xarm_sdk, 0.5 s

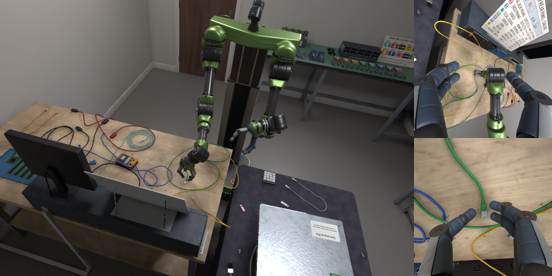R 706 -119 898, 6 1 -100, -10 99 0, 24, tips 0 -21 145, 12 20 146, -12 20 146. L 645 136 1235, 62 -47 -63, 11 -75 66, 84, tips 0 51 145, 12 -50 147, -12 -50 147. Base. Camera 1511 200 2107, -68 -19 -70, -34 94 8
right.set_servo_cartesian([705.8, -119.4, 897.5, 179.9, 3.5, -174.1])
right.set_gripper_position(160)
right.move_thumb(0.0, -20.8, 145.2)
right.move_index(11.5, 20.1, 146.4)
right.move_middle(-11.5, 20.1, 146.4)
left.set_servo_cartesian([644.7, 136.2, 1234.7, 134.0, -24.0, 31.3])
left.set_gripper_position(565)
left.move_thumb(0.0, 51.2, 145.4)
left.move_index(11.5, -49.7, 146.7)
left.move_middle(-11.5, -49.7, 146.7)
base.move(0.0, 0.0, 0.0)

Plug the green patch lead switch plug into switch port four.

right.set_servo_cartesian([705.0, -119.2, 876.0, 180.0, 3.6, -173.8])
right.set_gripper_position(163)
right.move_thumb(0.0, -21.2, 145.1)
right.move_index(11.5, 20.4, 146.5)
right.move_middle(-11.5, 20.4, 146.5)
left.set_servo_cartesian([644.7, 136.3, 1234.8, 134.1, -24.0, 31.3])
left.set_gripper_position(567)
left.move_thumb(0.0, 51.4, 145.4)
left.move_index(11.5, -50.1, 146.7)
left.move_middle(-11.5, -50.1, 146.7)
